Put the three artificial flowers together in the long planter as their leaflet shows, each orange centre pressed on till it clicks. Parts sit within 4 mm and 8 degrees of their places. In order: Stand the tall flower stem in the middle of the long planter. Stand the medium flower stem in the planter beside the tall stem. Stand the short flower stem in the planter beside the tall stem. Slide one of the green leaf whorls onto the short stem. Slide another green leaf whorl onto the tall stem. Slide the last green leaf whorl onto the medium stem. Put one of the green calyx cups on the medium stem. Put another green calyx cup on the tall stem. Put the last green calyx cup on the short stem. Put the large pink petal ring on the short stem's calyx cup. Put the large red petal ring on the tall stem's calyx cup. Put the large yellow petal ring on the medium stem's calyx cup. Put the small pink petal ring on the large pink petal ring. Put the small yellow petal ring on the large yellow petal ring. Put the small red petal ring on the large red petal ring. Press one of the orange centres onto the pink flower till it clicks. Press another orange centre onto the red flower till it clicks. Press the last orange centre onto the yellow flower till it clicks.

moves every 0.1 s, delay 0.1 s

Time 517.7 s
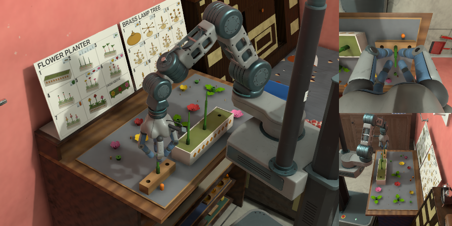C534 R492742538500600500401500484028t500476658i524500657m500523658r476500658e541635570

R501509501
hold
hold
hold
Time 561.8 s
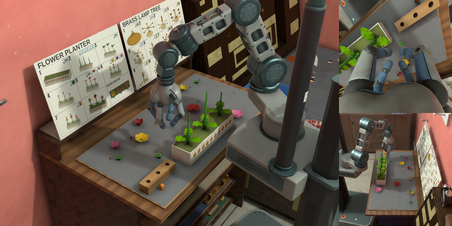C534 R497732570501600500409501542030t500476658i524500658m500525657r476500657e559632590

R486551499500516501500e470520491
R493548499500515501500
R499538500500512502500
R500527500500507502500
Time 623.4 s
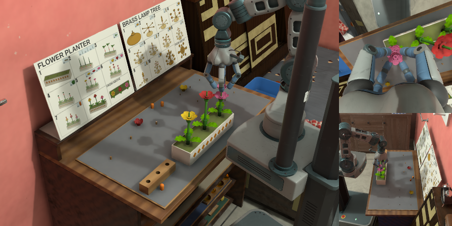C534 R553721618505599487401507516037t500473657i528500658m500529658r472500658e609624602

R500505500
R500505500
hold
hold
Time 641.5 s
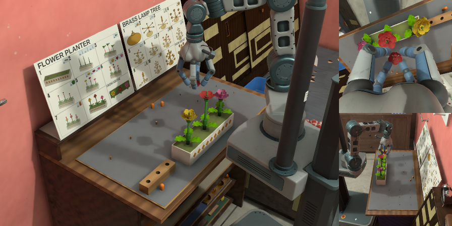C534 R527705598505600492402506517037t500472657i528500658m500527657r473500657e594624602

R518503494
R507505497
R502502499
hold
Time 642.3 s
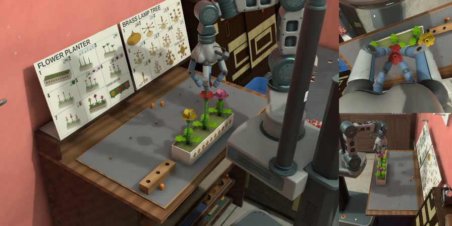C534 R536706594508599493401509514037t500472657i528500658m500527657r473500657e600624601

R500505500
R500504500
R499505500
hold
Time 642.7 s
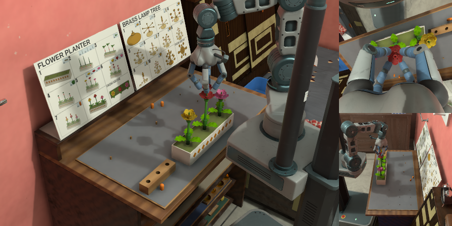C534 R535707594508600494401509514037t500472657i528500658m500527657r473500657e600624601

hold
hold
R501504500
R501507500
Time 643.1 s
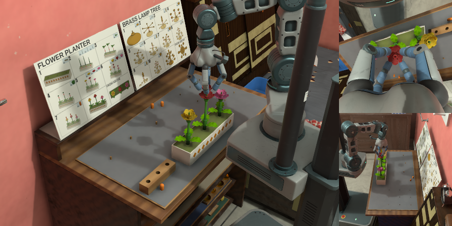C534 R535708594508600494401508514037t500472657i528500658m500527657r473500657e600624601

R500509500
R499508500
R500505500
hold
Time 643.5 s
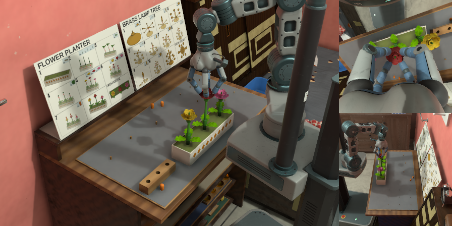C534 R535712594508599494401509514037t500472657i528500658m500527657r473500657e599624601

hold
hold
R500499500t500501499i498500499m500498499r502500499
Rt500499500i499500500m500499500r499500500
R500498500t500498500i502500500m500502500r498500500
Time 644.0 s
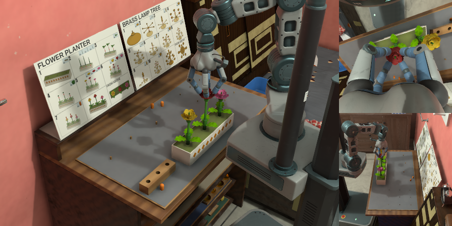C534 R536711594508600494401509514037t500471657i528500658m500527657r472500657e599624601

R500496500t500496500i505500500m500505500r496500500
R500485500t500495500i505500500m500505500r495500500
R500477500i504500500m500505500
R500483500t500498500
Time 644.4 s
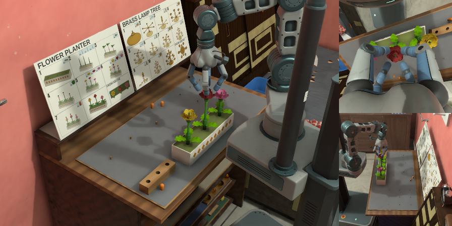C534 R536707594507600494401508514046t500467657i532500658m500532658r468500658e600624601

R500494500
R499499500500500499500
hold
hold
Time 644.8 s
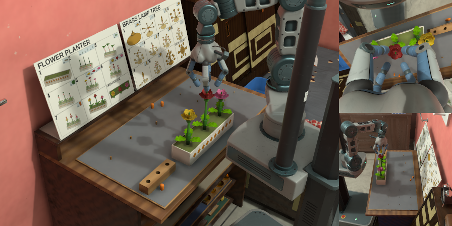C534 R536704594508599494401509514049t500466657i533500658m500534658r466500658e600624602

R500492501t500506500i494500500m500494500r506500500
R498485502t500512500i488500500m500488500r512500500
R493489507500499500500t500512500m500488500r512500500
R488498514t500502500i496500499m500496499r504500499
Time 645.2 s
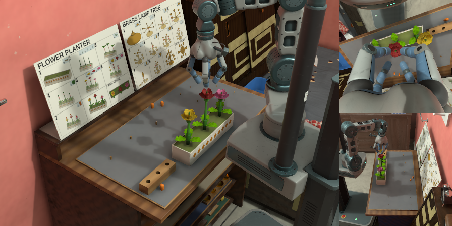C534 R535700595508599494401509514034t500474658i526500658m500527658r474500658e600624602

R480508522501498501500t500502499i495500498m500496498r504500498
R473516529501496502500t500502499i497500499m500497499r503500499
R470523532501495501500i496500499m500496499r504500499
R469527533501495502500e469510508
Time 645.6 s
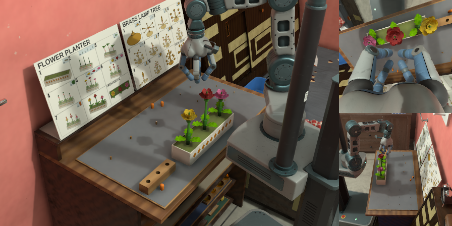C534 R526704605507600494401508509025t500478657i521500656m500521656r479500656e593624603

R470530532502495502500t500501500i499500500m500499500r501500500e469513509
R472532531502495502500
R471533531502496502500
R471534531501496503500t500498501i502500501m500502501r498500501
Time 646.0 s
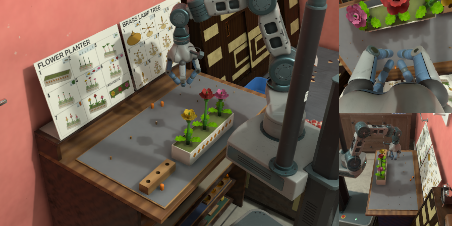C534 R513717619506600496400507502022t500479657i519500656m500520656r480500656e578630607

R472533531501495503500t500500501i499500500m500499500r501500500
R472533531502495503500t500501500m500499500
R471534530502495502500
R472535530502495502500t500500501i502500501m500501501r498500501
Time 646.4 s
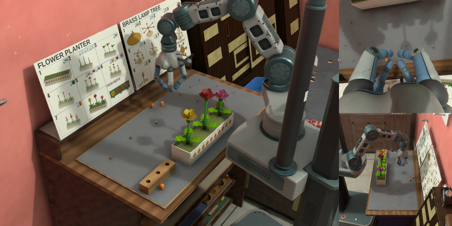C534 R501732632504600497400504495022t500479657i519500656m500520656r481500656e564637614

R473536530502495503500t500499500i502500501r498500501
R473536529502495503500
R474535527502495502500
R476534525501496502500
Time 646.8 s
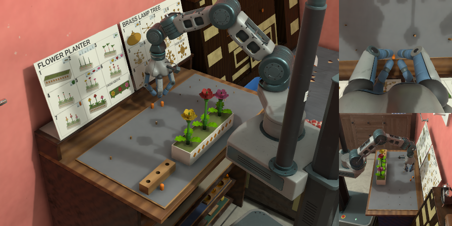C534 R490747645502600499401502488023t500479657i520500657m500521657r479500657e550648621

R482529519501497502500
R490521512
R495511505
R498504502501500501500
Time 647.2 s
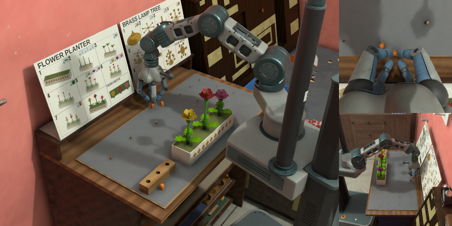C534 R483758652501600499401501485023t500479657i521500657m500521657r479500657e541658626

hold
hold
R501505500e501506501
R501512500
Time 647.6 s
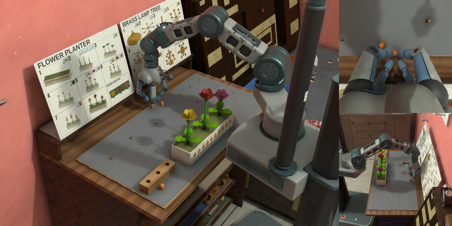C534 R483758652500600500401500484023t500479657i521500657m500521657r479500657e541659626

R501515501
R500513500
R500508500
hold
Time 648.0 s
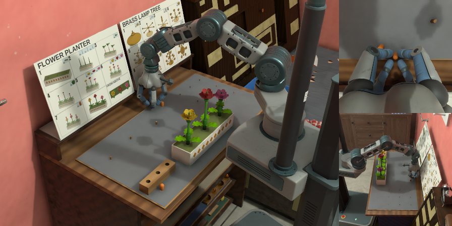C534 R483764652500600500401500484023t500479657i521500657m500521657r479500657e540662626

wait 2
Rt500510500i495500500m500495500r504500500
hold
Rt500504500m500495500r505500500
Rt500503500i495500500m500495500r505500500
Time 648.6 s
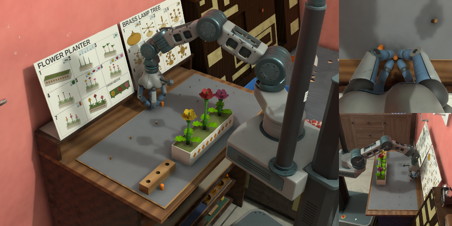C534 R483764652500600500401500484013t500486657i518500657m500518657r482500657e540663626

Rt500500501i495500500m500499500r505500500
Rt500501499i499500499m500498498r501500499
Rt500502499i499500499m500497498r502500499
Ri499500498r501500498
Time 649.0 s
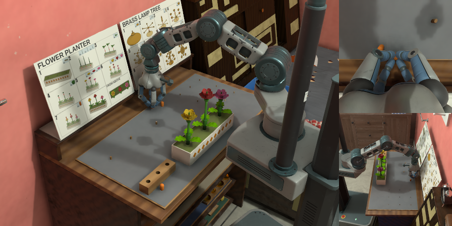C534 R483764652500600500401500484011t500486658i514500658m500516657r485500658e540663626

R500495500
R501486499t500501499
R507478496
R516473492i499500500
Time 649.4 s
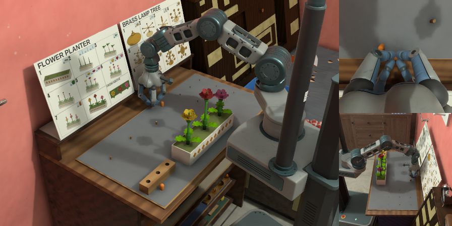C534 R483762652500600500401500484010t500487658i514500657m500515657r485500657e541661626

R526471488
R534470484
R538469481
R540469480
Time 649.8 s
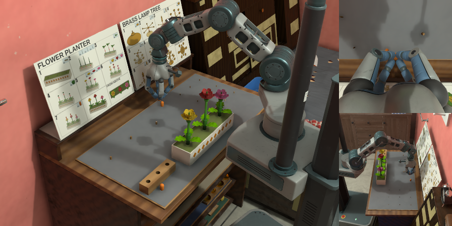C534 R493750647500600501401500484010t500486657i514500657m500515657r485500656e552649622

R541470480
R541471480
R541472480
R542473480
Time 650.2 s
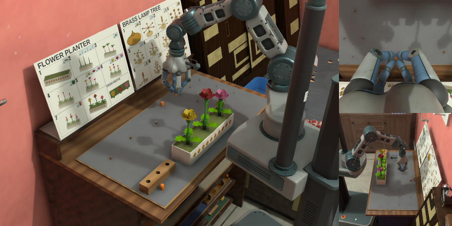C534 R510737639499600501401499484010t500486657i514500657m500515657r485500656e570637615

R542473479
R542473479
R542474479
R543475479
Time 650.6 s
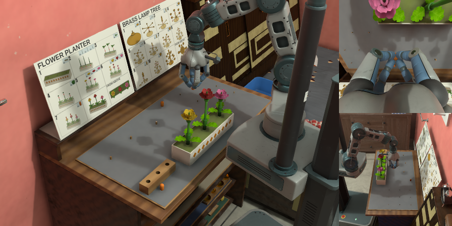C534 R528725630499600501401499484010t500486657i514500657m500515657r485500656e590628608

R543479479
R541487480
R534497483
R523505489
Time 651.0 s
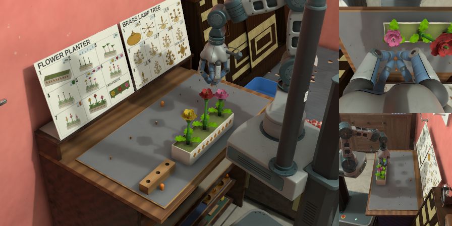C534 R546717621499600501401499484010t500486657i514500657m500515657r485500656e610624601

R512508494
hold
R501501499
R500500500
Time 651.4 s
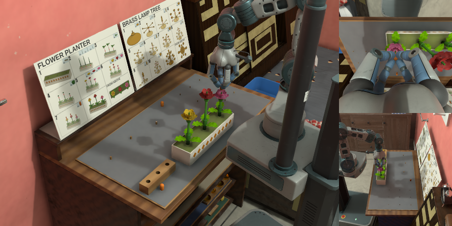C534 R553719618500600500401500484010t500486657i514500657m500515657r485500656e616624599

hold
R500502500
R500504500
R500506500
R500505500
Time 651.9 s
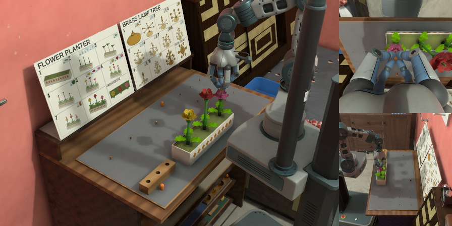C534 R553720617500600500401500484010t500486657i514500657m500515657r485500656e615624599

R500505500
R500505500
R500504500
R500502500
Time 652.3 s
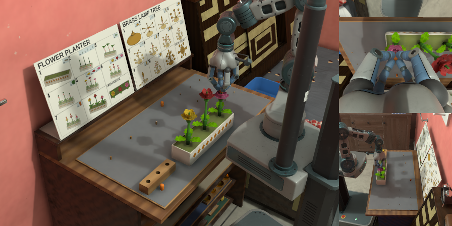C534 R553722617500600500401500484010t500486657i514500657m500515657r485500656e614624599

hold
hold
R500501500t500503498i497500498m500496498r502500499
R500503500t500508496i490500495m500489495r509500496
R500503500t500513493i483500490m500481489r517500491
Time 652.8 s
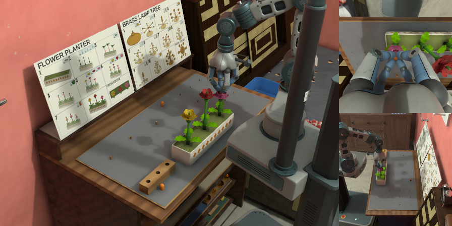C534 R553723617500600500401500484010t500487657i514500657m500515657r485500656e614624599

R500503500t500514492i480500488m500478487r520500489
R500504500
R500505500i482500489
R500507500t500515491i479500487m500476485r521500487
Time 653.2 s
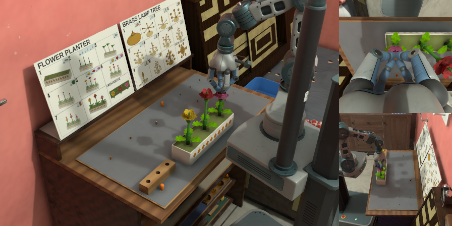C534 R553724617500600500401500484007t500489656i512500656m500514656r487500656e613624599

R501508500t500517490i476500485m500473483r524500485
R501508501t500518488i474500482m500470480r527500482
R501507501t500518489i473500481r528500481
R501503500m500471480
